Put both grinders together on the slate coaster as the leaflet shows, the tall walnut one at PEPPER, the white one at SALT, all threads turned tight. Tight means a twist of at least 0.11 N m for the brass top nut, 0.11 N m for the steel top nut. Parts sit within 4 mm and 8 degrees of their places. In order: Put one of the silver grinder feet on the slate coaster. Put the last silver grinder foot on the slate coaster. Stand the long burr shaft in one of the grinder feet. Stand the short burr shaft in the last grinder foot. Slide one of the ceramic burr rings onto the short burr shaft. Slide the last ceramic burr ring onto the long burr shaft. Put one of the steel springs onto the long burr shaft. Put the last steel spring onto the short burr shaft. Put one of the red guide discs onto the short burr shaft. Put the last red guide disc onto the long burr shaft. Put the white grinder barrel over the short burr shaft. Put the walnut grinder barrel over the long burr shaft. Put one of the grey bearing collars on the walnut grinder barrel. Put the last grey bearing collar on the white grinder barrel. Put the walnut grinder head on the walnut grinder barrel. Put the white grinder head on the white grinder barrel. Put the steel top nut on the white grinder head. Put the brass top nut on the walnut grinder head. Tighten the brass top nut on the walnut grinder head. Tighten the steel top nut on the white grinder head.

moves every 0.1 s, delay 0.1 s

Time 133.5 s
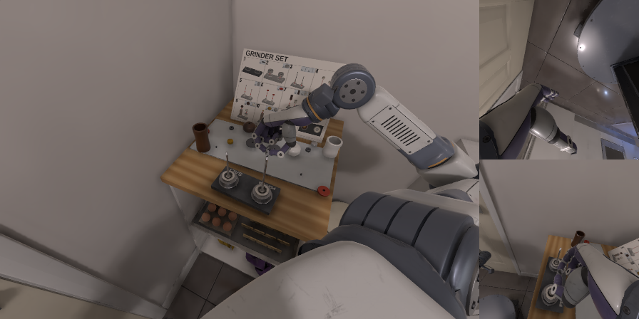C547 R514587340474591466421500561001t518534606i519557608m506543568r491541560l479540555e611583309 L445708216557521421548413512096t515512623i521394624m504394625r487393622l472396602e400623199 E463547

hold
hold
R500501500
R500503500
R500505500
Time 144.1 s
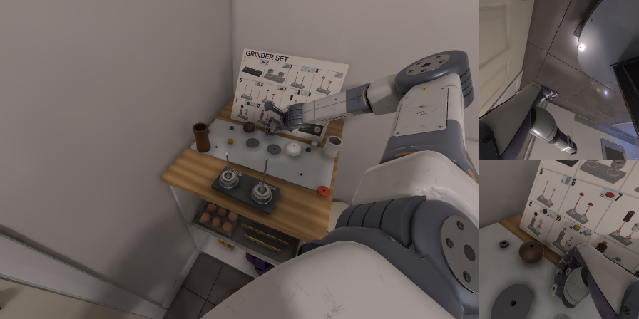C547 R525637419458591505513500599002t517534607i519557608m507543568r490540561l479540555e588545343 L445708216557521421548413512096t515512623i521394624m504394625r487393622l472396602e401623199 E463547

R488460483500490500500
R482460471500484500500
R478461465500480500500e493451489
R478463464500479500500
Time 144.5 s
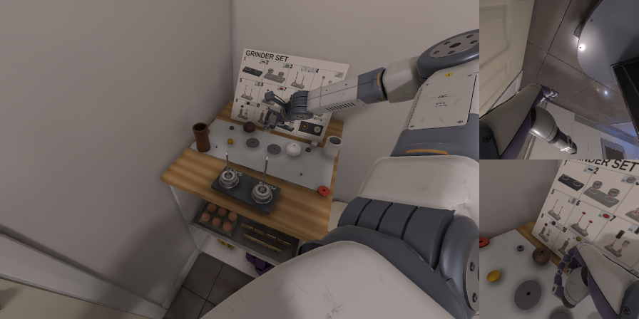C547 R521623412458591500501500600002t517534607i519557608m507543568r490541560l479541554e590535339 L445708216557521421548413512096t515512623i521394624m504394625r487393622l472396602e400623199 E463547

R479467464499480500500
R478472464499480500500
R477478463499479500500
R477485462499479500500e465465492
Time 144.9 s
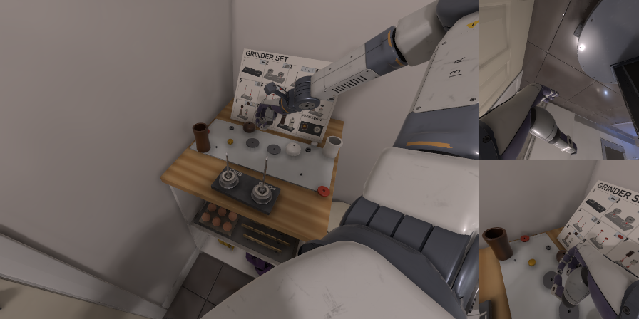C547 R513609397460591489473500596002t517534607i519557608m507543568r490541560l479541554e578510335 L445709216557521421548413512096t515512623i521394624m504394625r487393622l472396602e401623199 E463547

R478488462499479500500e478478492
R478488463499479500500e485484492
R477488463500479500500e489486493
R476488463500480500500e493490494
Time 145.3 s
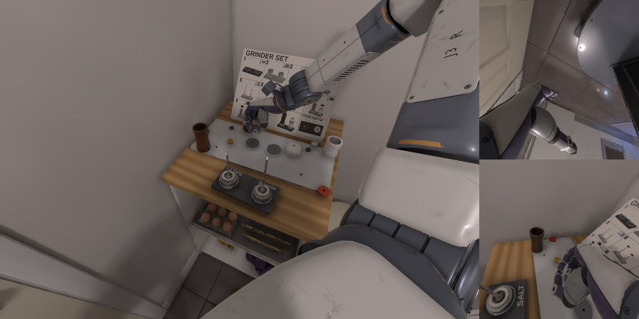C547 R504603382465591478447500585002t517534607i519557608m507543568r490541560l479541554e568499331 L445708216557521421548413512096t515512623i521394624m504394625r487393622l472396602e400623199 E463547

R477488463499480500500e496492494
R478488464499480500500e497494495
R478488464499479500500e497495496
R478489465500480501500e497497498
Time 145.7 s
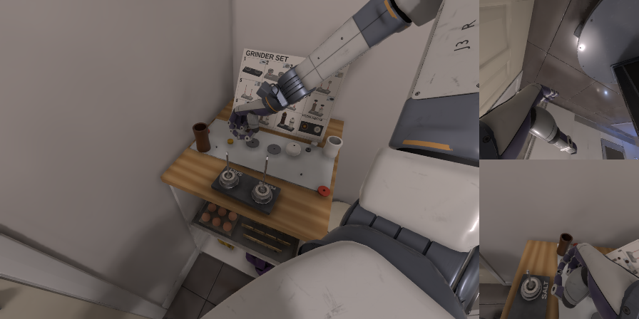C547 R495598366473591469425500566002t517534607i519557608m507543568r490541560l479541554e566495329 L445708216557521421548413512096t515512623i521394624m504394625r487393622l472396602e401623199 E463547

R482497471500484501500e500503503
R488504481500489500500e503508507
R494505490
hold
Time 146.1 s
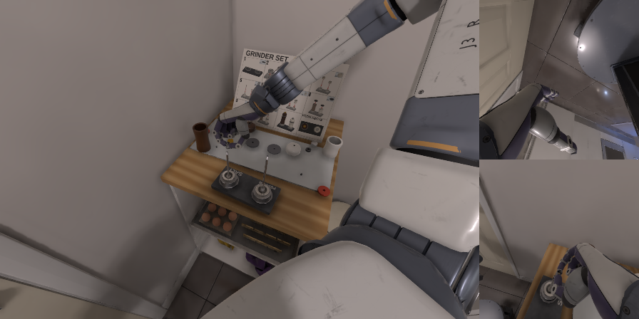C547 R488597355481591463412500547002t517534607i519557608m507543568r490541560l479541554e566496330 L445708216557521421548413512096t515512623i521394624m504394625r487393622l472396602e401623199 E463547

R500500500
hold
hold
hold
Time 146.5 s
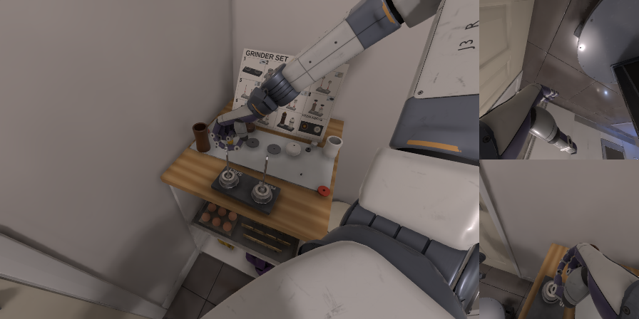C547 R488597354481591463411500546002t517534607i519557608m507543568r490541560l479541554e566497330 L445708216557521421548413512096t515512623i521394624m504394625r487393622l472396602e400623199 E463547

hold
hold
hold
R500501500
R500503500
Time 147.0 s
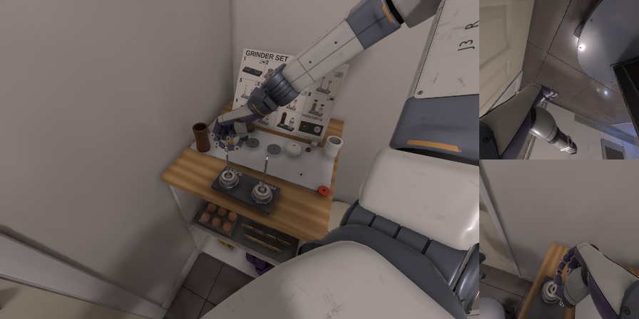C547 R488597354481591463411500546002t517534607i519557608m507543568r490541560l479541554e566497330 L445708216557521421548413512096t515512623i521394624m504394625r487393622l472396602e400623199 E463547

R500505500
R500505500
R500505500t501502499m500501499r500501499
R500504500
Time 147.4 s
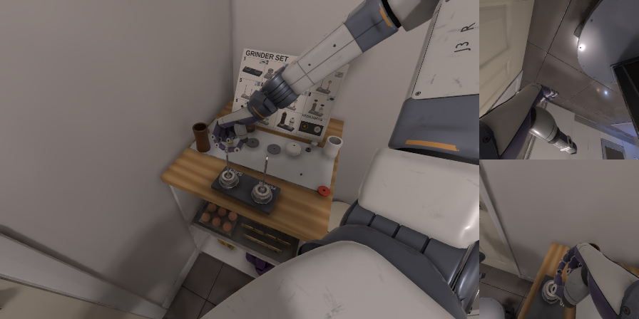C547 R488599354481591463411500546002t517534607i519557608m507543568r490541560l479541554e567498331 L445708216557521421548413512096t515512623i521394624m504394625r487393622l472396602e400623199 E463547

R500504500
R500504500
R500504500
hold
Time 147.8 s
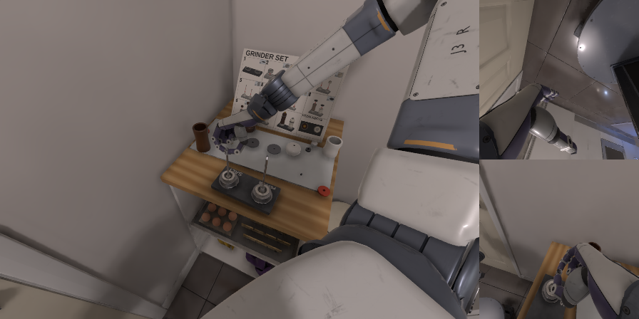C547 R488601354481591463411500546002t518533607i519557608m507544567r490541560l479541554e567499332 L445708216557521421548413512096t515512623i521394624m504394625r487393622l472396602e400623199 E463547

hold
hold
R500514500
R500529500
R501539501
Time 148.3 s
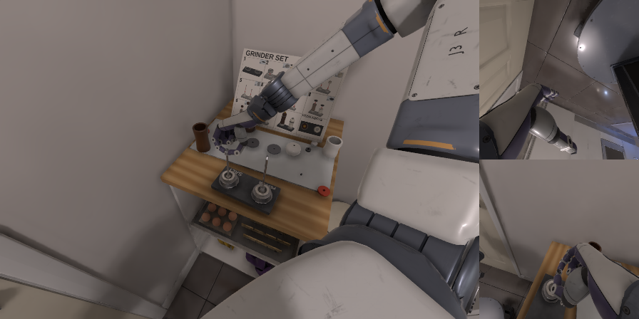C547 R488603354481591463411500546002t518533607i519557608m507544567r490541560l479541554e567501334 L445708216557521421548413512096t515512623i521394624m504394625r487393622l472396602e401623200 E463547

R501541501
R500539500
R500535500
R500526500
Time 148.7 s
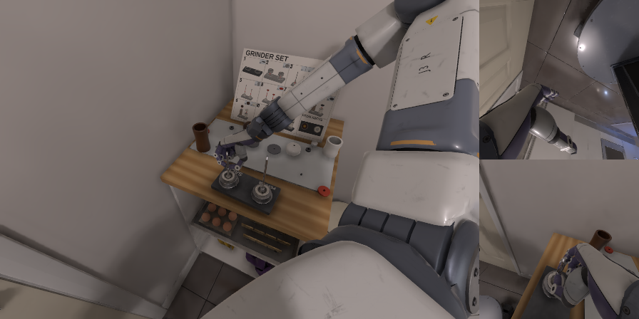C547 R488619354481591463411501546002t518534606i519557608m507544567r490541560l479541554e569515342 L445708216557521421548413512096t515512623i521394624m504394625r487393622l472396602e400623199 E463547

R500517500
R500508500
hold
hold
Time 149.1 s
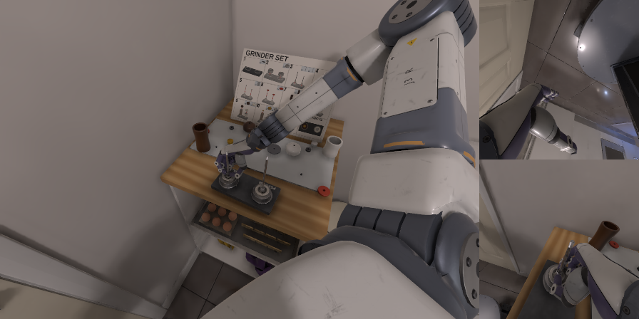C547 R488627354481591463411500546002t518534606i519557608m507544567r490541560l479541554e570522346 L445708216557521421548413512096t515512623i521394624m504394625r487393622l472396602e400623199 E463547

hold
Rt500501500i500499500
Rt500499500i500501500
Rt500496501i500503500
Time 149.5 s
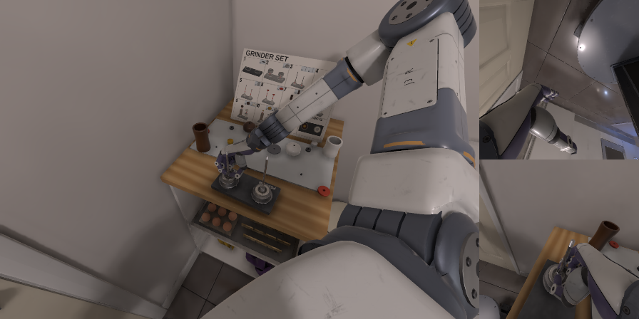C547 R488627354481591463411500546002t518534607i519557608m507544567r490541560l479541554e570522346 L445708216557521421548413512096t515512623i521394624m504394625r487393622l472396602e400623199 E463547

Rt500494501i500505500
Rt499492501i498510500m500499503r500500502l500500502
Rt499492501i499508500m500499505l500500503
Rt499493500m500500505
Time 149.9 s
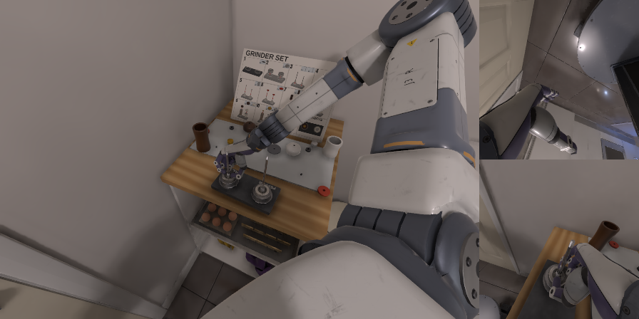C547 R488627354481591463411500546010t518528607i518563608m507544568r490541560l479541554e570522346 L445708216557521421548413512096t515512623i521394624m504394625r487393622l472396602e400623199 E463547

R500498500t499496499i500501500m500500504r500500502
R500488500t498498499l500500502
R500475500t499503499r500500502
R500463499t500505500r500500502
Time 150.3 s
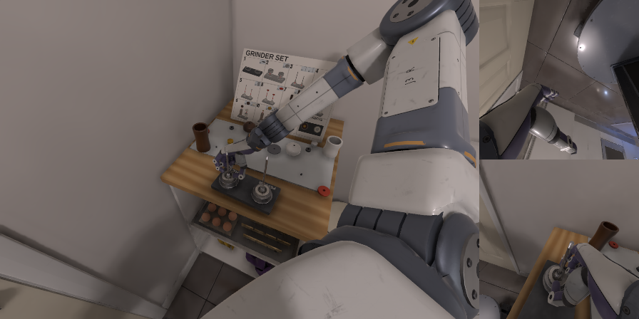C547 R488625354481591463411500546019t517522607i518567608m507543574r490541563l478541557e570521345 L445708216557521421548413512096t515512623i521394624m504394625r487393622l472396602e400623199 E463547

R499456499l500499501
R499454500r500500502
R500455501r500499501
R500463500r500499501l501499501
